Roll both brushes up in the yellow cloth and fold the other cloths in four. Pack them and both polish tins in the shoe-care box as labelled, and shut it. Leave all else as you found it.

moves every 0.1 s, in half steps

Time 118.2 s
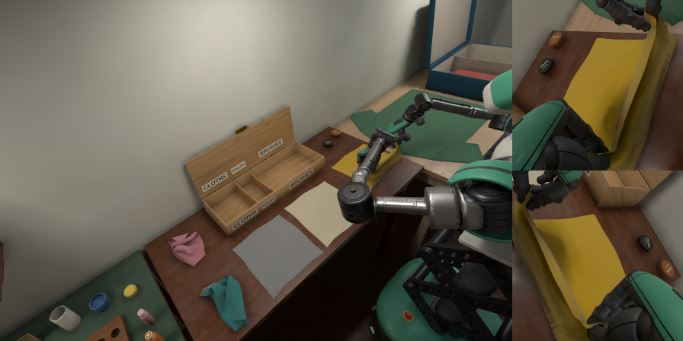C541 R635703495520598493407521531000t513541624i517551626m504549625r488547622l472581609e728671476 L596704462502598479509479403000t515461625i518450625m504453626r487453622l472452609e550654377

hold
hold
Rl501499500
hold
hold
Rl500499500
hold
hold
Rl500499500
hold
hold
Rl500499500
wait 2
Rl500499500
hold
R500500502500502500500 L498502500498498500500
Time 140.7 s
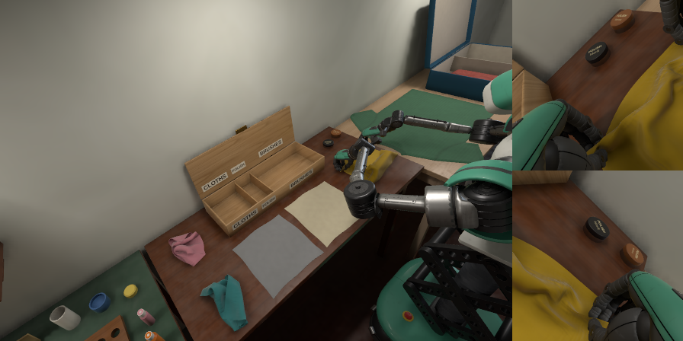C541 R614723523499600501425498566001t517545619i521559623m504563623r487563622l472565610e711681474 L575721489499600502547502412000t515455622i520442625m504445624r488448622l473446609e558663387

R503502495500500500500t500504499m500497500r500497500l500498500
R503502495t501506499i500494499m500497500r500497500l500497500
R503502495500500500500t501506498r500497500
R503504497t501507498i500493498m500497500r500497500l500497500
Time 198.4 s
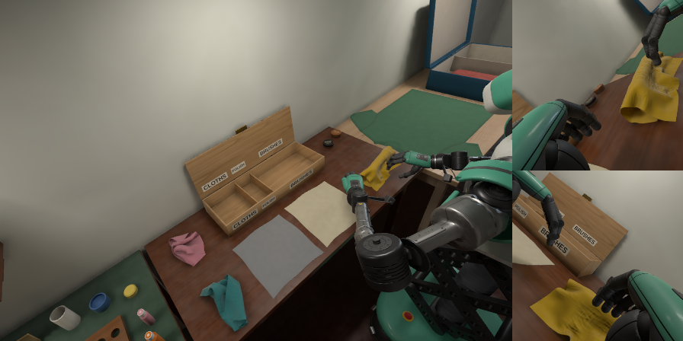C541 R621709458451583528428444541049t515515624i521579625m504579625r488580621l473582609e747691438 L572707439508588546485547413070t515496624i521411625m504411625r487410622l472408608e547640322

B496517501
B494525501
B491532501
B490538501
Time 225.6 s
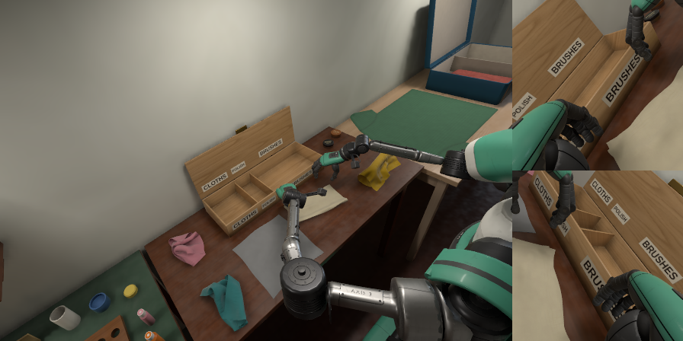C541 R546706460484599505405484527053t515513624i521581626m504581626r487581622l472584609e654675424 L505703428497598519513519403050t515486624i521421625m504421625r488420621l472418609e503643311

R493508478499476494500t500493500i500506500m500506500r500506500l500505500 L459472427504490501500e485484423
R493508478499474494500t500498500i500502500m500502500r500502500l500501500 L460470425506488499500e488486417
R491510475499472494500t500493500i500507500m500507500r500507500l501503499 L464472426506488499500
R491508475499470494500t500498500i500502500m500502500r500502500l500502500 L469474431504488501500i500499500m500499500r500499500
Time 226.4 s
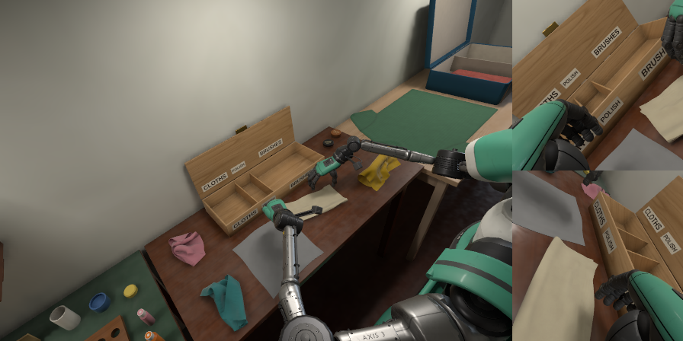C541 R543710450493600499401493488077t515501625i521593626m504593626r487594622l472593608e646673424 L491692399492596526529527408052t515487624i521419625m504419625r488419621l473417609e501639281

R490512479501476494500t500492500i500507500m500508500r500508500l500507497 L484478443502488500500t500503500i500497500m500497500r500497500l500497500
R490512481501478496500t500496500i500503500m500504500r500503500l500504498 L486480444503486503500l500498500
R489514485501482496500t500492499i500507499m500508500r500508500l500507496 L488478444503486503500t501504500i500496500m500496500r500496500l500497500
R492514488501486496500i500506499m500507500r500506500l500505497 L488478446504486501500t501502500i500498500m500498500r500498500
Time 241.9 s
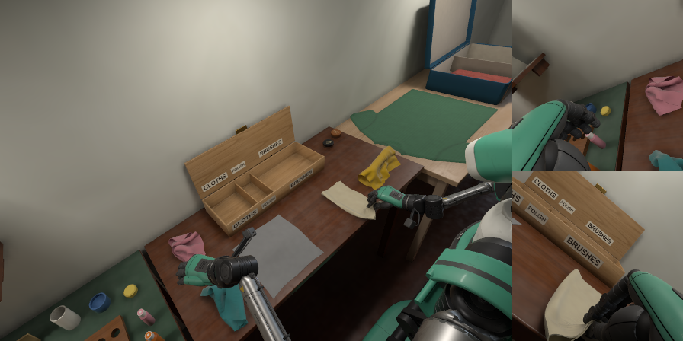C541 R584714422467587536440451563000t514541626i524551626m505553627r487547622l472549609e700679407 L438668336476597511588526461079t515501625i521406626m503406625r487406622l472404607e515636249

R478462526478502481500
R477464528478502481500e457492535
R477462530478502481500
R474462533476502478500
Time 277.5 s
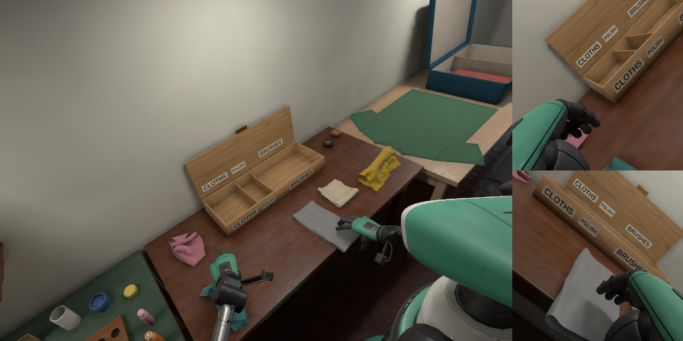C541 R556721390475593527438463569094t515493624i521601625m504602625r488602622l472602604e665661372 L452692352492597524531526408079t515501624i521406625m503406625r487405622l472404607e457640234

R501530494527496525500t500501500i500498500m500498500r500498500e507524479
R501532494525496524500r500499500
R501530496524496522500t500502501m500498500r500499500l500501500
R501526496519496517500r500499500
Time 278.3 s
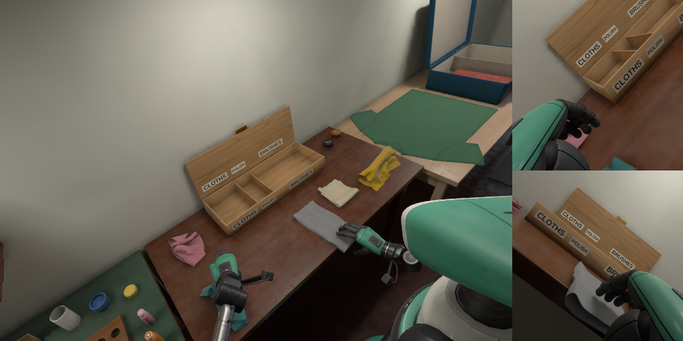C541 R555729390455577546446436555086t515497625i521597626m504598625r488598622l472600605e665670365 L452692352492597524531526408079t515501624i521406625m503406625r487405622l472404607e457640234

R485498521t500505501i500496500m500498500r500499500
R482496525t500499500i500501500m500499500
R480496524t500505500i500498500m500498500r500498500l500501500
R485496519t500497499i500500499m500499500
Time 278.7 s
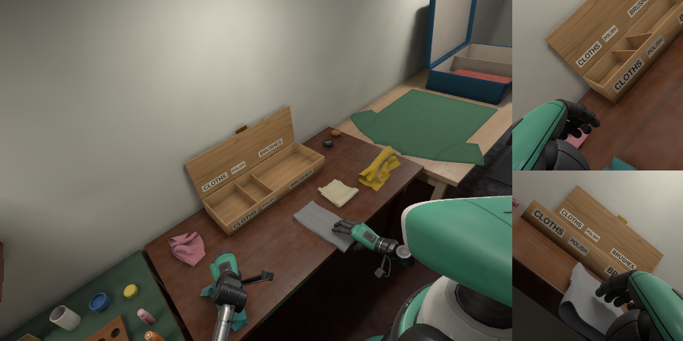C541 R551729395455577546446436555081t515500625i521595626m504596625r488597622l473595607e663672365 L452692352492597524531526408079t515501624i521406625m503406625r487405622l472404607e457640234

R489496512t499500500i500499500r500497500l500501500
R497496505t500507501i500495501m500496500
R500494502t500502499i500496500m500495500r500496500l500497501
R502494498m500495500r500496500l500497501
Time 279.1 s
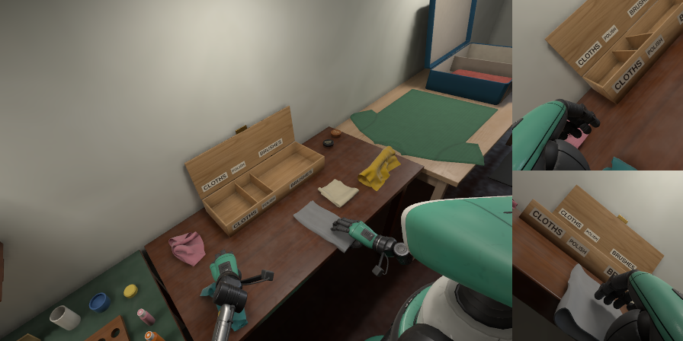C541 R550728396455577546446436555073t515503625i521591626m504592625r488593622l473593608e663673366 L452692352492597524531526408079t515501624i521406625m503406625r487405622l472404607e457640234

R502494498t500498499i500498499m500495500r500495500l500496501
R503494497t500503500i500497500m500496500r500495500
R503494497i500499500m500499500r500494500l499498500
R503494497t500511500i500495500m500499500r500495500l499499500
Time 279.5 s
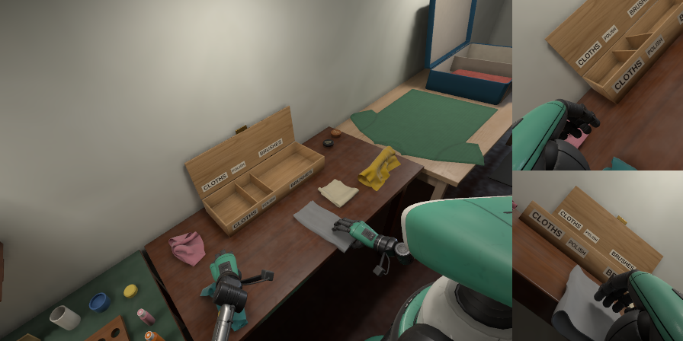C541 R551727396455577546446436555070t515504625i521589625m504588625r488588622l474586610e663672366 L452692352492597524531526408079t515501624i521406625m503406625r487405622l472404607e457640234

R504494499t500503500i500495500m500495500l499500499
R505494497t500503500i500495500r500496500l499502499
R503496497t500503500i500495500m500495500r500495500l499503498
R503496497i500495500m500495500r500495500l499503498
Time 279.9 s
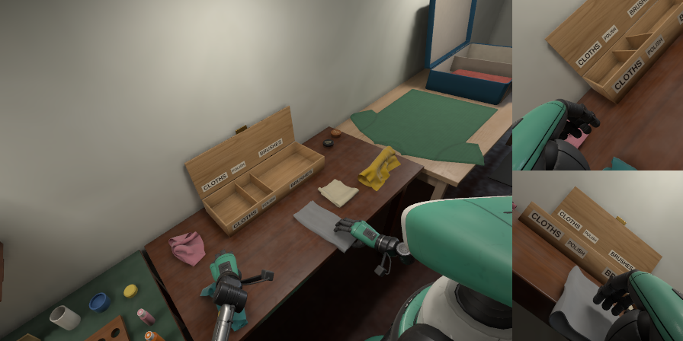C541 R551726395455577546446436555058t515510625i521582625m504583625r488582622l473583611e664671366 L452692352492597524531526408079t515501624i521406625m503406625r487405622l472404607e457640234

R503494497t500506500i500495500m500495500r500495500l499500498
R503494495i500495500m500495500r500496500l499496498
R505496495t500504500i500495500m500495500r500495500l499507498
R505496497t500504500i500495500m500495500r500495500
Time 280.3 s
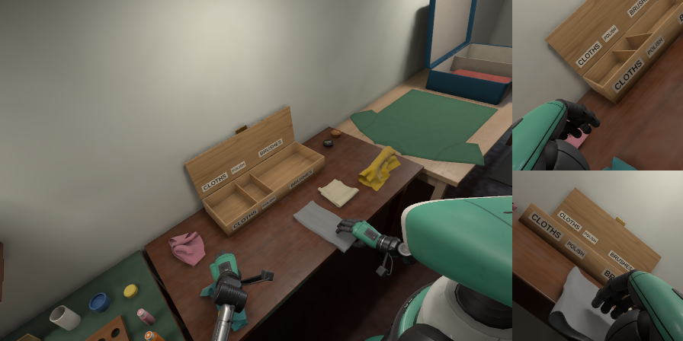C541 R552725394455577546446436555046t515515625i521576625m504577625r488576622l472586610e665669366 L452692352492597524531526408079t515501624i521406625m503406625r487405622l472404607e457640234

R505494497t500504500i500495500m500495500r500495500
R503494497t500504500i500495500m500495500r500496500
R503496495t500505500i500495500m500495500r500495500
R503496495t500505500i500496500m500495500
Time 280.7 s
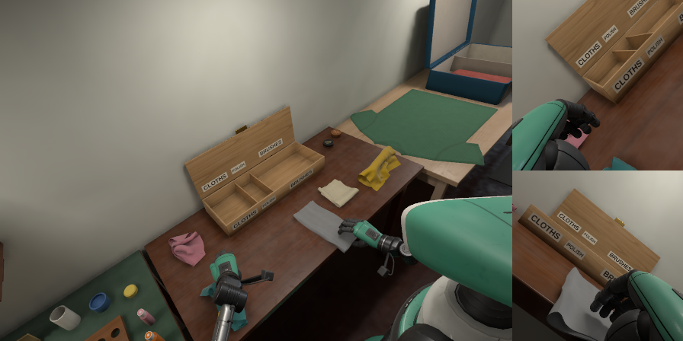C541 R553724394455577546446436555035t515520625i521570625m504571625r488570622l472590609e665668367 L452692352492597524531526408079t515501624i521406625m503406625r487405622l472404607e457640234

R505496495t500505500i500495500m500495500r500495500
R505496497t500505500m500496500
R503496497t500505500i500495500m500495500r500495500
R503496497t500505500i500496500m500496500
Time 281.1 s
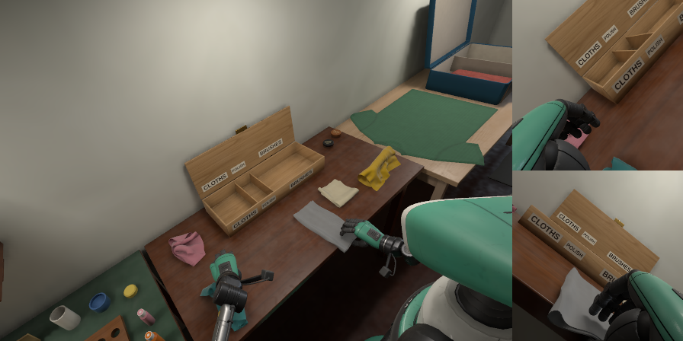C541 R554723393455577546446436555024t515526625i521565625m504565625r488565622l472590609e666667367 L452692352492597524531526408079t515501624i521406625m503406625r487405622l472404607e457640234

R503496497t500505500i500495500m500495500r500495500
R503494497t500505500i500496500m500496500r500496500
R503494497t499505500i500495500m500495500r500495500
R503496497t499505500i500496500m500496500r500496500
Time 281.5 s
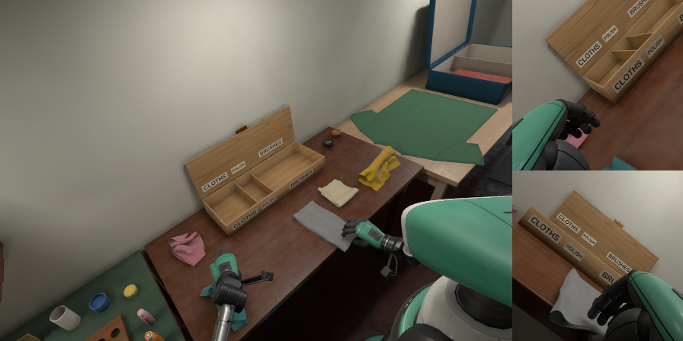C541 R554722392455577546446436555012t515532625i521559626m504559625r488560622l472590609e666666367 L452692352492597524531526408079t515501624i521406625m503406625r487405622l472404607e457640234

R503496497t500505500i500495500m500495500r500495500
R503496497t500505500i500494500m500495500r500495500
R502496498t500505500i500494500m500495500r500495500
R502498498t500505500i500494500m500495500r500495500
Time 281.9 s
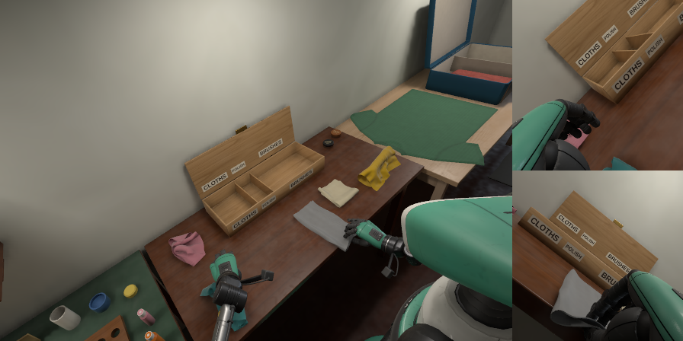C541 R555722392455577546446436555002t515537625i521554626m504554626r488555622l472590609e666665367 L452692352492597524531526408079t515501624i521406625m503406625r487405622l472404607e457640234

Rt500505500i500494499m500495500r500495500
Rt500507499i500494498m500494499r500495500
Rt500509499m500494499r500495500
Rt501511497i499494498m500497498l500499500
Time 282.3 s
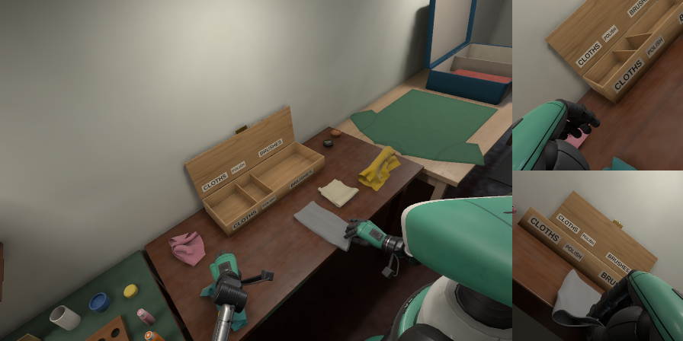C541 R555722392455577546446436555000t515537626i522552626m504551627r488548622l472590609e666665367 L452692352492597524531526408079t515501624i521406625m503406625r487405622l472404607e457640234

Rt502519493i498489496m500495497
Rt503527488i498484493m501492495l500498500
R500498500l500498501
hold
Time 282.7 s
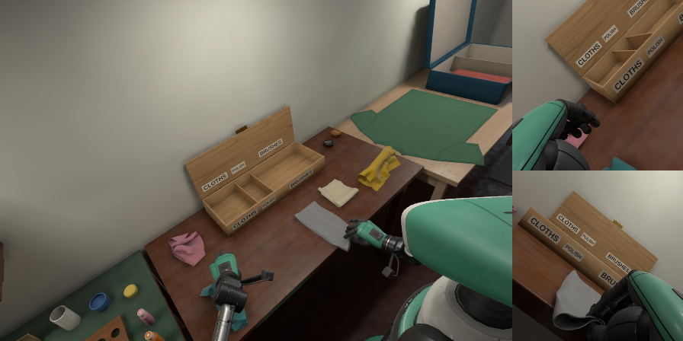C541 R555722392455577546446436555000t516540625i522553626m504550626r488547622l472588609e667665367 L452692352492597524531526408079t515501624i521406625m503406625r487405622l472404607e457640234

Ri498484494
Rl501501500
Rt501524490
Rl500502499
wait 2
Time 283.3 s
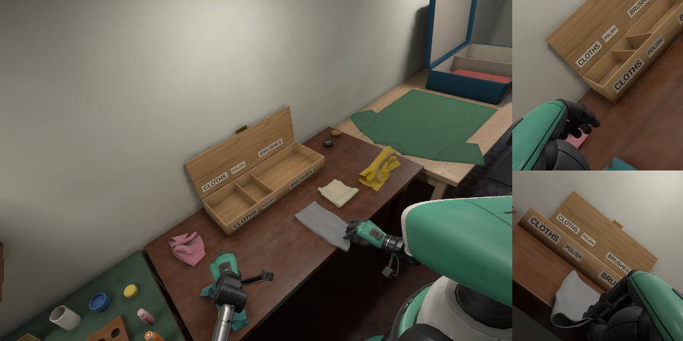C541 R555722392455577546446436555000t517540625i525552626m504549625r488546622l473587610e667665367 L452692352492597524531526408079t515501624i521406625m503406625r487405622l472404607e457640234

R497492505497500497500
R491484512492500492500
R485474519487500487500
R481468522483502484500
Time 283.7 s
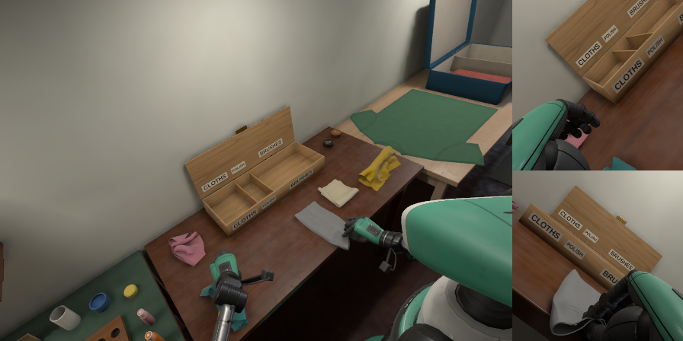C541 R553719394459581542443442558000t517540625i525552626m504549625r488546622l473586610e666663369 L452692352492597524531526408079t515501624i521406625m503406625r487405622l472404607e457640234

R478464524482502481500
R478464524480502481500
R480464524480502481500
R480464524479502483500
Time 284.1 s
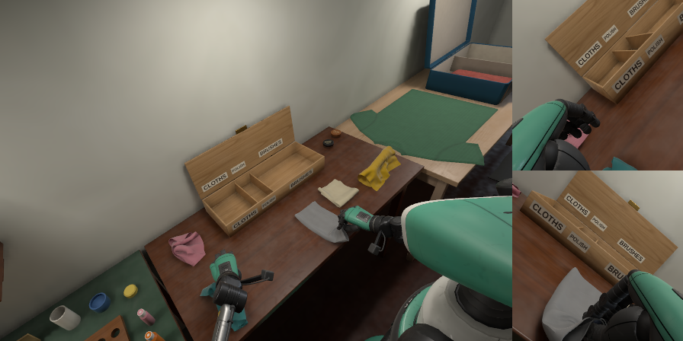C541 R550714398470590532438456565000t517540625i525552626m504549625r488546622l473586610e662662374 L452692352492597524531526408079t515501624i521406625m503406625r487405622l472404607e457640234

R478464524479502483500
R478464526480502481500
R477462528478504481500
R477462528478504481500
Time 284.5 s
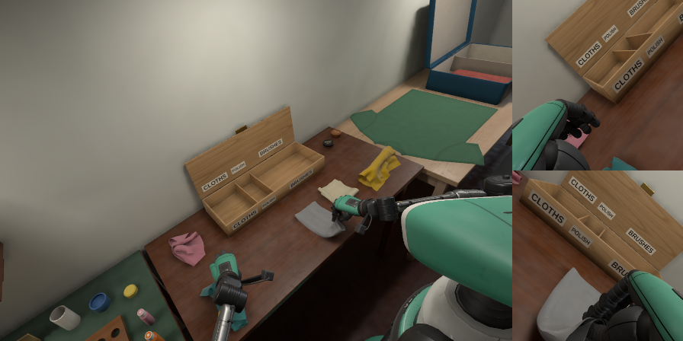C541 R545705403484597518435476572000t516540625i525552626m504549625r488546622l473586610e655664379 L452692352492597524531526408079t515501624i521406625m503406625r487405622l472404607e457640234

R475468527478502481500
R475472527478502481500
R477478528479504483500
R478486526481504483500
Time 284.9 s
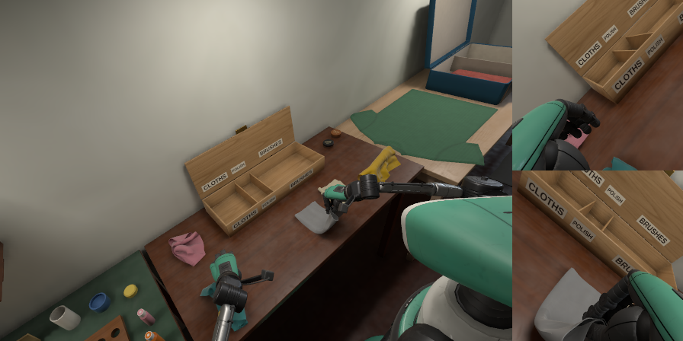C541 R541700408498600503434497575000t516540625i525552626m504549625r488546622l473586610e642669384 L452692352492597524531526408079t515501624i521406625m503406625r487405622l472404607e457640234

R478498524481504483500e439504523
R478506524481506483500
R480516526483508486500
R480522524483508486500
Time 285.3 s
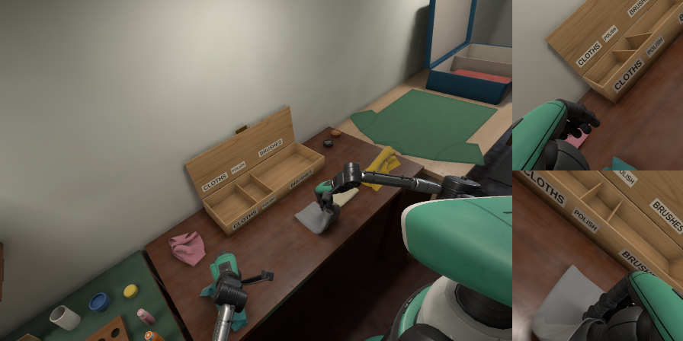C541 R537701413509599489438514577000t516540625i525551626m504549625r488546622l473587610e630670388 L452692352492597524531526408079t515501624i521406625m503406625r487405622l472404607e457640234

R481528522483508486500
R481530522482508488500
R483530523484508488500
R483528523484508488500
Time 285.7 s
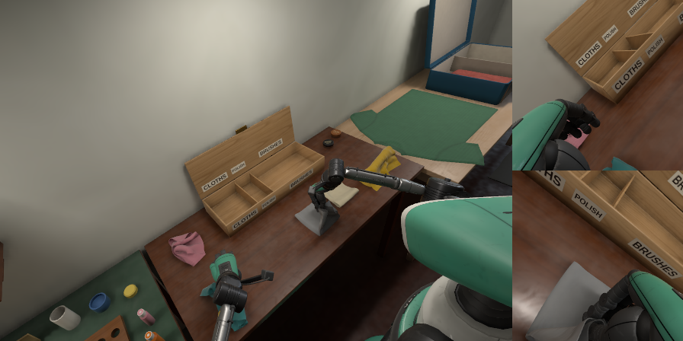C541 R533707417517595476444530577000t516540625i525551626m504549625r488546622l472587610e619671389 L452692352492597524531526408079t515501624i521406625m503406625r487405622l472404607e457640234

R483528523486506491500
R483526523486506491500
R483528523486506491500
R482526525486506491500
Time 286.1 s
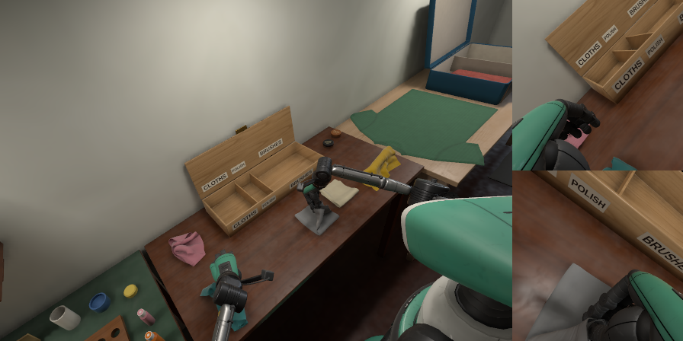C541 R530711421522591466450541576000t516540625i525551626m504549625r488546622l472587610e609671390 L452692352492597524531526408079t515501624i521406625m503406625r487405622l472404607e457640234

R483526523488506491500
R485524521489506493500
R486520515491504494500
R491514512493502496500
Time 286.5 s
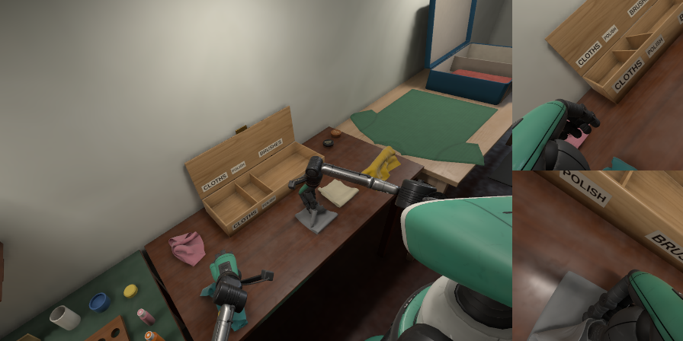C541 R527717425527586456456552573000t516540625i525551626m504549625r488546622l472587610e600669389 L452692352492597524531526408079t515501624i521406625m503406625r487405622l472404607e457640234

R494506507
R499504504500502500500
R500500500
hold
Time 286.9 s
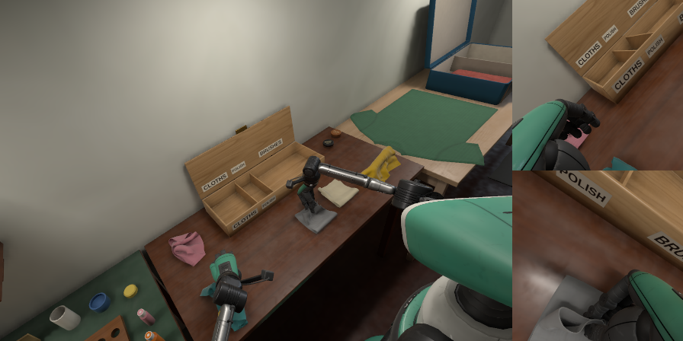C541 R526718426527585454457553573000t516540625i525551626m504549625r488546622l472587610e598669389 L452692352492597524531526408079t515501624i521406625m503406625r487405622l472404607e457640234

hold
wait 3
R500500502500492500500
R498500502502482500500
R496500501502474500500
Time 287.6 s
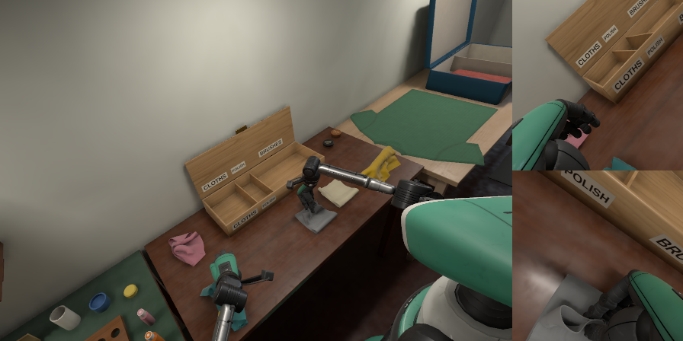C541 R526718426529585456453553571000t516540625i525551626m504549625r488546622l472587610e597668389 L452692352492597524531526408079t515501624i521406625m503406625r487405622l472404607e457640234

R494500501502470500500
R493500503502468502500
R493500503502468502500
R495500503502468500500
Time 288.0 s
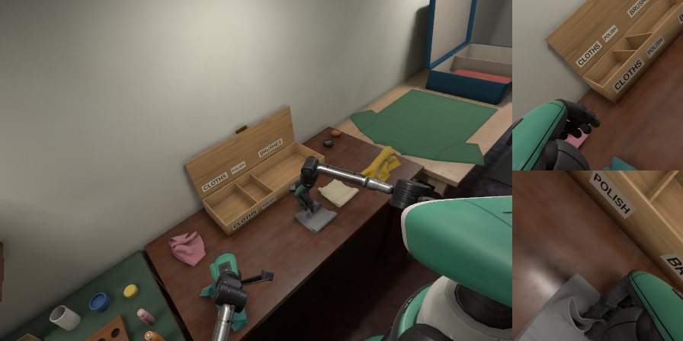C541 R525719427537586464438552559000t516540625i525551626m504549625r488546622l472588610e596668389 L452692352492597524531526408079t515501624i521406625m503406625r487405622l472404607e457640234

R495500503502470500500
R496500501502474502500
R498500502502478502500
hold
